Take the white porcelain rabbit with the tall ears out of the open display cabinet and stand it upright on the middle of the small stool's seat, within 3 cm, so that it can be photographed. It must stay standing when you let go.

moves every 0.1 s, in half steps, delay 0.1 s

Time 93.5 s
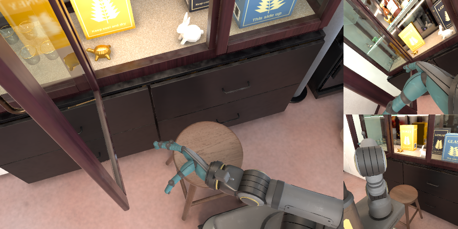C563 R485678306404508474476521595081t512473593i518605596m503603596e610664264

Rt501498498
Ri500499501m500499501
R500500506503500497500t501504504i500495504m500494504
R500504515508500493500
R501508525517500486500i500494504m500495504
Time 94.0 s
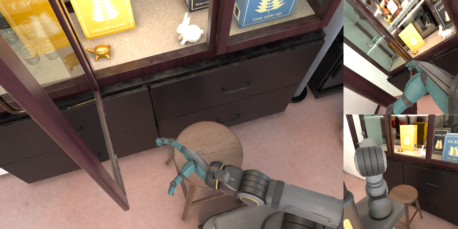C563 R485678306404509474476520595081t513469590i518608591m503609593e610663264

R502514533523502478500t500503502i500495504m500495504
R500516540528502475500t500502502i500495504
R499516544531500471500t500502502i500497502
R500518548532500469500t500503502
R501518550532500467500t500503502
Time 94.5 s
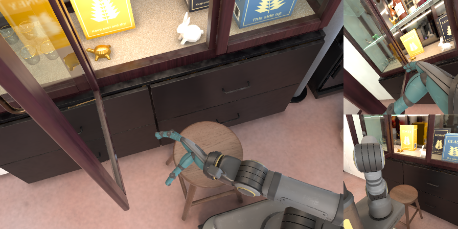C563 R485681313407529477478506597081t513474594i518601597m503602598e606661265

R501518550532500467500i500497502m500498501
R502516552531498465500t500511505i500491504m500494502
R500516552531498465500t500502500i500499500m500499500
R500516552529498466500t500499500i500503499m500502500
R500518552529496466500m500503499
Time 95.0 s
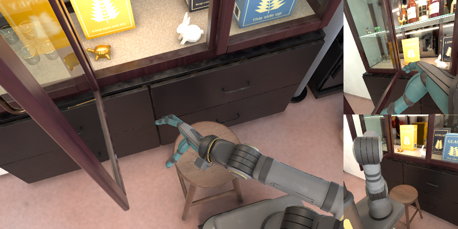C563 R486686325419558488476487596081t513482598i518595600m503598599e599658268

R500516552529496466500
R500518552528494464500
R500518554527496464500
R500518554527494464500
R500516554527494464500
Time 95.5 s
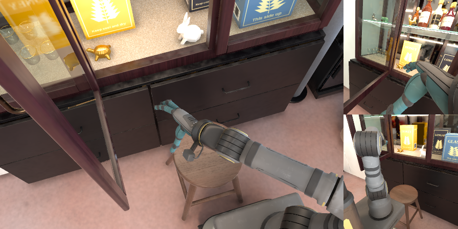C563 R486691337439580501467473590081t513478597i518600598m503601599e591654272

R501516556527492464500
R501516556526492463500
R501518556524492463500
R501518556524492463500
R501518558524490463500
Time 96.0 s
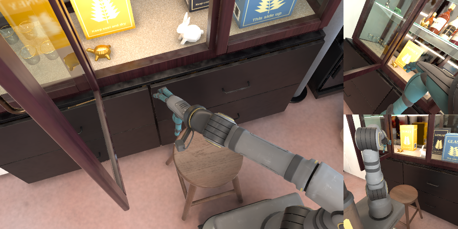C563 R487696351465592517452467581081t513478597i518600598m503601599e581653277

R502518560524488463500
R502518560524488463500
R501518558524488463500
R503518558524486463500
R504518560525486465500
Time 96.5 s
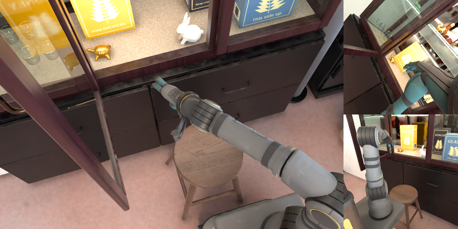C563 R488700365491594533435469570081t513478597i518600598m503601599e570653282

R504518560523484466500
R504520560523484466500
R506520559522484464500
R508520560522482464500
R508520560523482466500
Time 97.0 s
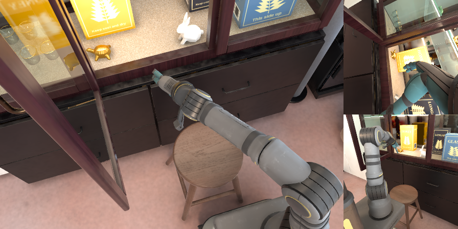C563 R489705379512586550420479555081t513478597i518600598m503601599e560655288

R508520560523480468500
R508520558523480468500
R508520560523478468500
R510520560523478468500
R512520559523478468500
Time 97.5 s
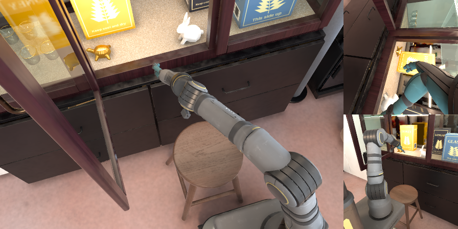C563 R491709393524569568408494539081t513478597i518600598m503601599e553659295

R512520559526476469500
R514522558525476471500
R514522558525474471500
R516520558525474471500
R516520558525472473500
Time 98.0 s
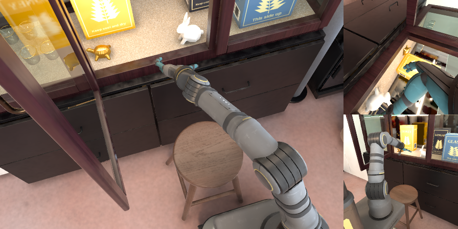C563 R494714408524548584403512521081t513478597i518600598m503601599e549663302

R518520557526472475500
R519522555524474478500
R517520549523476480500
R514516539521480485500
R512510532515484489500
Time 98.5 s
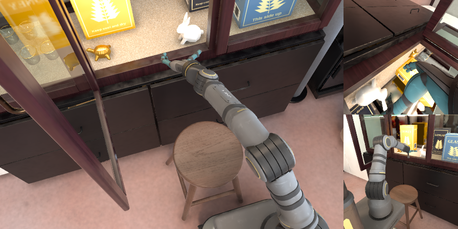C563 R497718421512526596404529504081t513478597i518600598m503601599e546668309

R508506520510490493500
R505502511505494496500
hold
hold
hold
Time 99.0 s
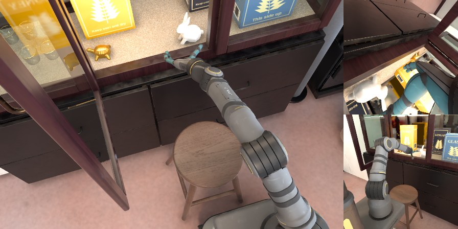C563 R498719425505518598406535499081t513478597i518600598m503601599e545671312

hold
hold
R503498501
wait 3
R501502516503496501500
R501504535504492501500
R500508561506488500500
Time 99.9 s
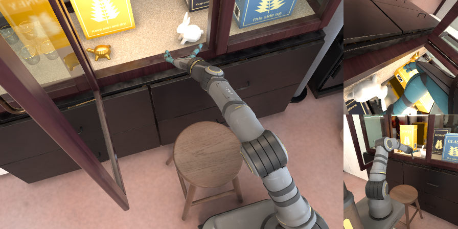C563 R498719427504517599406534498081t513478597i518600598m503601599e545672312

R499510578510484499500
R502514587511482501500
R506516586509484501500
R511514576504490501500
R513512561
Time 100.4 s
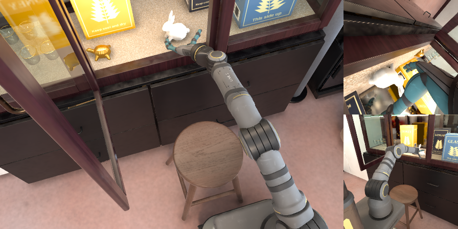C563 R498722445492511599407534489081t513478597i518600598m503601599e547686327

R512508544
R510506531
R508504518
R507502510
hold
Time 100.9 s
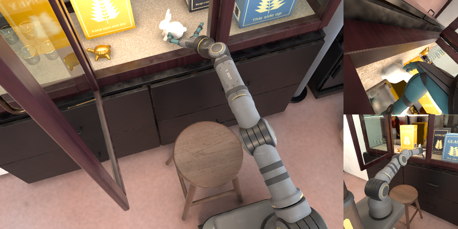C563 R500724453491510599407535488081t513478597i518601598m503602598e550702335

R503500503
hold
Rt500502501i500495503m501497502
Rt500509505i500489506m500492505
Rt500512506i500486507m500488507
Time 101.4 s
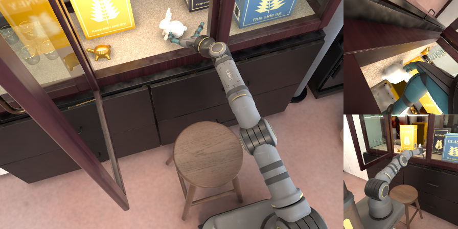C563 R500724454491510599407535488081t513479598i517599599m503601599e550704336

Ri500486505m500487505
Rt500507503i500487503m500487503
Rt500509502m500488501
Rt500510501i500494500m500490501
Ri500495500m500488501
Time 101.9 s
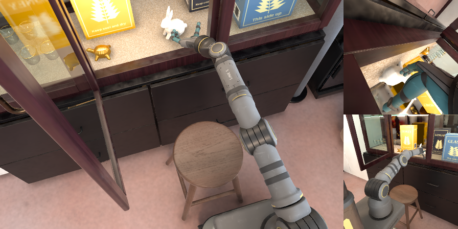C563 R500724454491510599407535488076t513493604i517581605m503584605e550704336

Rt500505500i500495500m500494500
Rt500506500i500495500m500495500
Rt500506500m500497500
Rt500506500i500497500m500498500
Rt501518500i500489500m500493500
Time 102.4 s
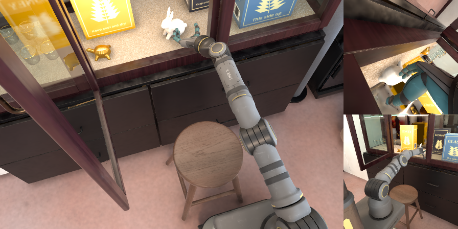C563 R500724454491510599407535488058t513504604i517573605m503574605e550704336

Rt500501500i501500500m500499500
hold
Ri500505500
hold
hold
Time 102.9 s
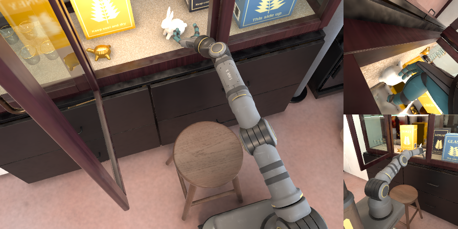C563 R500724454491510599407535488054t513506604i518573605m503572605e550704336

R498498494t500498500i500502500m500503500
R494500487501500502500t500493500i500508500m500508500
R488500481502504506500t500487500i500513500m500513500
R485504479501508510500t500483498i500516498m500517499
R481504481500510513500t500482494i500516494m500518495
R480506483498512515500t498485493i500514492m500516493
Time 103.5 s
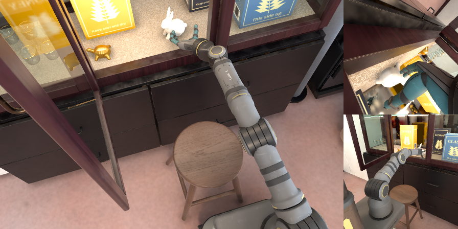C563 R498725451493509599406532491079t513494604i518586605m503585605e548698333

R481508487499512517500
R481508491500514519500t500494496i500506495
R482508495498514520500
R482508497498514520500
R484506501500514519500
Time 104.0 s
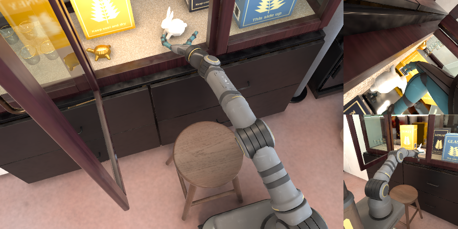C563 R494726448502510600402518500081t512479597i518600597m503601599e545695331

R484504503500516521500
R487504506500516521500
R488502508500514521500
R491504511500514519500
R493504513501514516500
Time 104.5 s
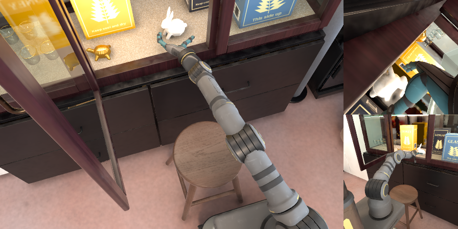C563 R491728449512511599401502512081t513478597i518600597m503601598e540701330

R496504514501512516500
R496502514500510515500
R501502516500510513500
R498504513501508510500
R500506508500504506500
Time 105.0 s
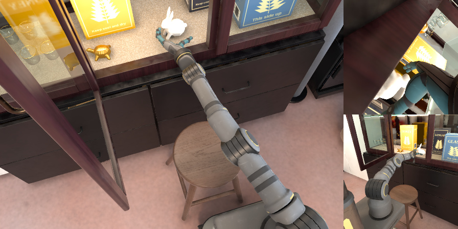C563 R490729453520513597403490522081t513478597i518600597m503601598e539712331

R508502504
R519496500501502502500
R520498492
R519502486500502500500
R517502486
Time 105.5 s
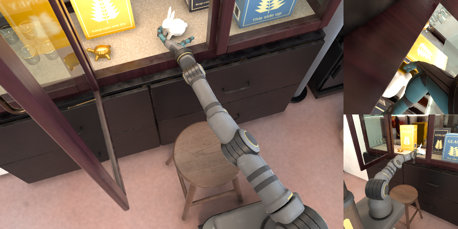C563 R492729453522514597404487524081t513478597i518600597m504603598e538712331

R514502491m500497501
R508500498m500496502
R499500509
R493500517
R496500520
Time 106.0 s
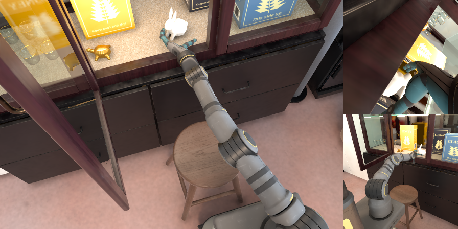C563 R493730452522514596404488524081t513478597i518600597m503601598e537708329

R497502516m500498501
R501502510498500501500
R504504505m500501499
R505500503500502500500
hold
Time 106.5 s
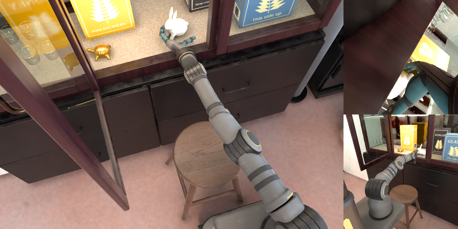C563 R493731455523515596404488525081t513478597i518600597m503599599e541717333

hold
hold
hold
R506498500
R510498499
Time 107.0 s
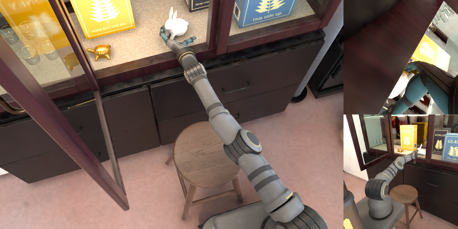C563 R493731455524514596404488525081t513478597i518600597m503601598e541717333

R517498493
R518498484
R521500479i500499501
R522502476498502501500
R523500478
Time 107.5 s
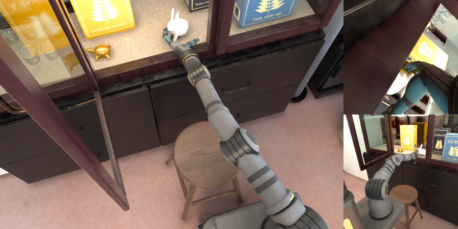C563 R497731452523514596404488525081t513478597i518602597m503601598e538707330

R519500481i500498501m500499501e495462485
R515500489i500498501e500476494
R508500498i500498501e502492499
R499498511500502500500e505514509
R492498521i500498501
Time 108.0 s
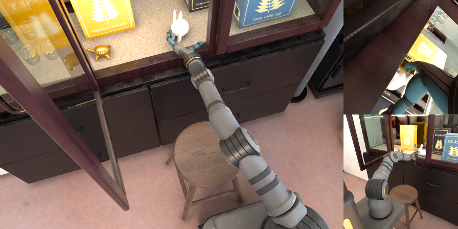C563 R500731449524515596404488526081t513478597i518600597m503602599e536700327

R489500531i500499500
R492500534i500501500
R500498534500502500500
R503498524
R501502510
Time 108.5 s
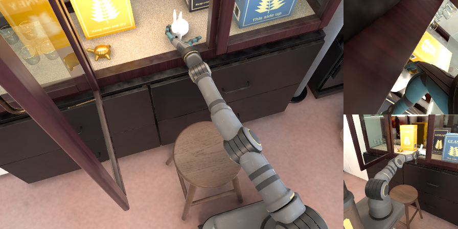C563 R498731457526515595405488528081t513478597i518601598m503601599e541712333

R499502503
hold
hold
hold
R502502499495506510500
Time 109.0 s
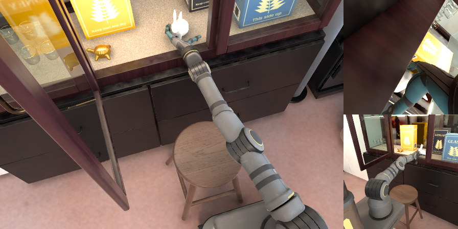C563 R498731457526515595405488528081t513478597i518601598m503601599e543717334

R503504497489510518500t500502502i500497502m500497502
R503504497489512518500t500503502i500495503m500498501e486504494
R503498497493510513500t500506503i500493503m500498501
R504496499498508507500i500493502m500498500
R506494500499508504500t500505502i500495502m500498501e497500497
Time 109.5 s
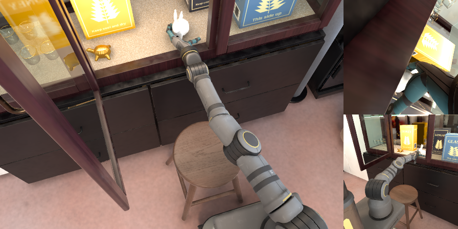C563 R499732457530523592408480535081t512482599i518596600m503599600e541718333

R509496501499508503500e501496502
R508498500499508503500t500503501i500497502m500498501e503492503
R509512495497508503500t500504502i499496502m500497501
R513502494499510503500t500505502i499495502m500497501
R521490493501510502500i500494502m500496501
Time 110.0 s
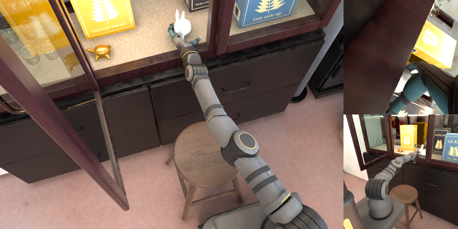C563 R500733456534525591411478540081t512488601i517594601m503597601e539717332

R520488492501508502500t500505501i500492503m500495502e469480476
R515494489499506503500m500496502e471482480
R512500490499504503500e477486480
Rt500502500i500494502m500497501
Rt500498500i501496502m500498501
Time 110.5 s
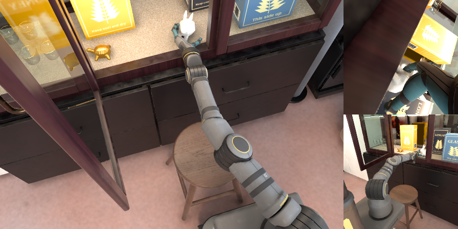C563 R503731454539526589413477544081t512493603i517591603m503593603e534713328

hold
hold
Rt501500501i500496502m500498501
Rt501501501m500498501
Rm500498501
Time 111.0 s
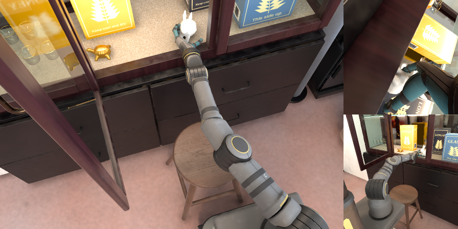C563 R504731454539526588414477545081t512491603i518589604m503592604e533713327

Rt500502500i500496501m500497501
Rt500507502i500492502m500493501
Rm500493501
Rt500501500i500498500
hold
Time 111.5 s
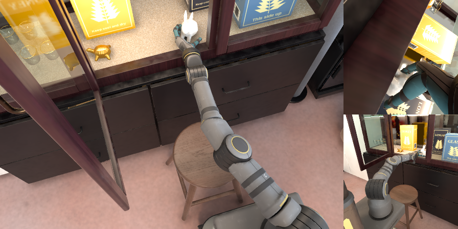C563 R503731454539526589414477545075t513497605i518583606m503586605e533713327

Rt500497499i500501499m500497500
R503500501t500495499i500504499m500501500
R503502503501496497500t500495499i500505499m500502500
R500502508502488493500m500503500
R497500511503482491500
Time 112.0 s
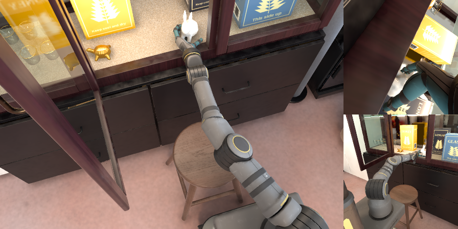C563 R504732454538525589413478543081t513492604i518588604m503587605e534712328

R496498514505476488500
R496500514507474487500t500499500
R500498513506472486500
R504502511506472486500
R505500511506472486500
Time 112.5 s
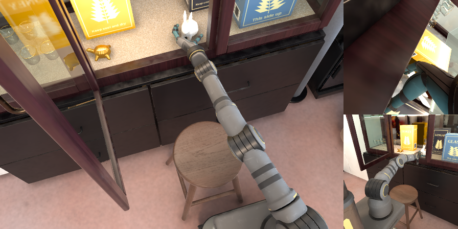C563 R503732458522518596404485525081t513490603i518589604m503588605e543709334

R507502508506474486500
R506502506505478488500
R504502505503482491500
R504502505502488493500
hold
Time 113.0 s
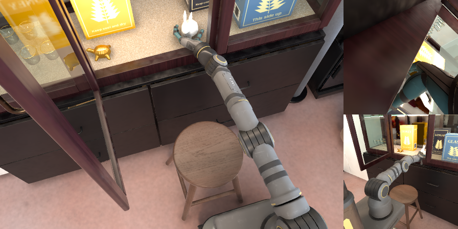C563 R503732460506513599400494507081t513490603i518589604m503588605e551714338

R503500501501498497500
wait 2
Ri500501500m500499500
Rt500505501i500502499m500493500
Rt500510501m500488500
Rt500510501m500488500
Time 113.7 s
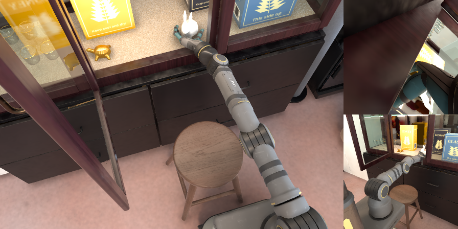C563 R503732460505512599400495506081t513491604i518590604m503587605e552717339

Rt500512500m500489500
Rt500506500m500495500
Rt500501500i500498501m500500501
Rt500516501i500488503m500495500
Rt501533497i499478503m500489498
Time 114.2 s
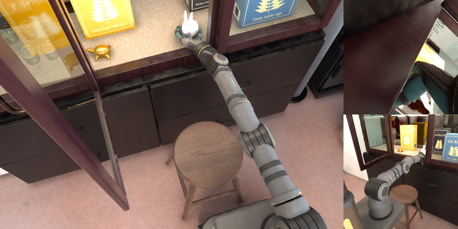C563 R503732460505512599400495506069t513500604i518587605m503575606e552717339

Rt502543492i499473502m500485497
Ri499481501m500484497
Rt501540490i500482500m500481496
hold
hold
Rt500539490
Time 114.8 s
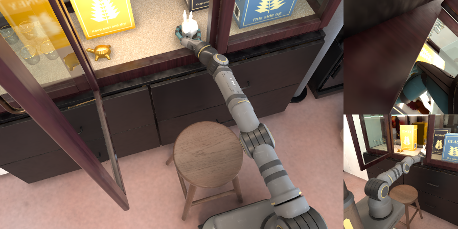C563 R503732460505512599400495506057t515506605i517576607m503575605e552717339

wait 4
R499498498t499539490m501481497
hold
Rt498538491i500484500
Rt498536492i500486500m501482497
Rt499533493i500488500m500483497
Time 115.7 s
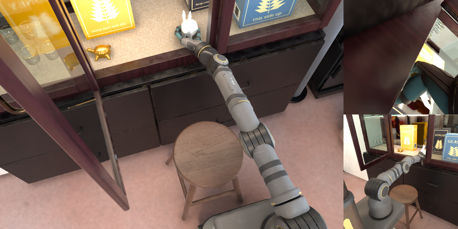C563 R503732460505512599400495506057t513506605i518576607m504575605e552716338

Rt499531495i500490501
R500496500t500528496i500492501m500484498
R501492497t500527496
R500486494t500527496i500492500
R498476488t501537492i499485500m500481497
